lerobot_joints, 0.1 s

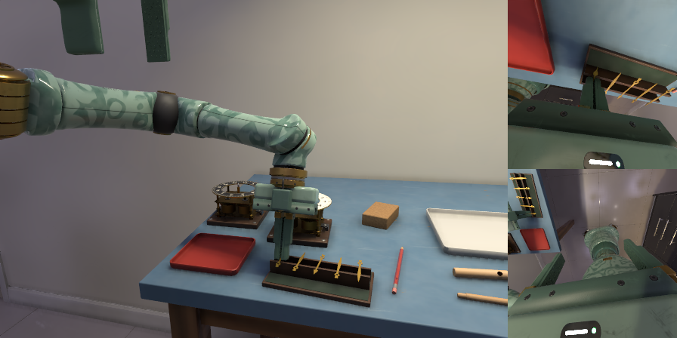R joints 141 3 -92 80 -91 120 -143, 410 43 382, 0 0 -100, 0 -100 0, 110. L joints 83 62 -82 85 130 -94 127, 511 347 45, -8 -33 -94, 98 -21 -1, 2. Torso joints 259. Camera 539 -232 352, -12 96 -25, 99 12 -4
{"right_j1.pos": 141.0, "right_j2.pos": 3.3, "right_j3.pos": -92.0, "right_j4.pos": 79.8, "right_j5.pos": -91.5, "right_j6.pos": 119.9, "right_j7.pos": -142.6, "right_grip.pos": 100, "left_j1.pos": 83.2, "left_j2.pos": 61.6, "left_j3.pos": -82.0, "left_j4.pos": 85.2, "left_j5.pos": 130.5, "left_j6.pos": -94.3, "left_j7.pos": 126.9, "left_grip.pos": 1, "t1.pos": 258.6}

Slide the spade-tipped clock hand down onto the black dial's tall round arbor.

{"right_j1.pos": 141.0, "right_j2.pos": 3.3, "right_j3.pos": -92.0, "right_j4.pos": 79.8, "right_j5.pos": -91.5, "right_j6.pos": 119.9, "right_j7.pos": -142.5, "right_grip.pos": 100, "left_j1.pos": 84.8, "left_j2.pos": 62.5, "left_j3.pos": -81.8, "left_j4.pos": 86.2, "left_j5.pos": 132.0, "left_j6.pos": -96.5, "left_j7.pos": 128.2, "left_grip.pos": 4, "t1.pos": 258.6}
